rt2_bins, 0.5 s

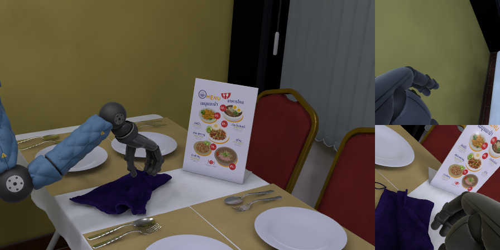R 277 -623 80, 0 0 -100, 76 -65 0, 32, tips 16 22 123, 26 71 125, 6 71 125, -15 71 121. L 496 -49 576, 0 0 -100, -100 0 0, 96, tips 17 13 122, 29 -106 123, 6 -107 125, -18 -107 121. Camera -992 -969 712, 92 16 -35, 18 -98 5

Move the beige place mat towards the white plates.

0 99 117 126 129 127 199 169 128 128 128 128 128 128 128 128 128 128 128 128 128 128 128 128 128 128 0 128 128 128 128 128 128 128 128 128 128 128 128
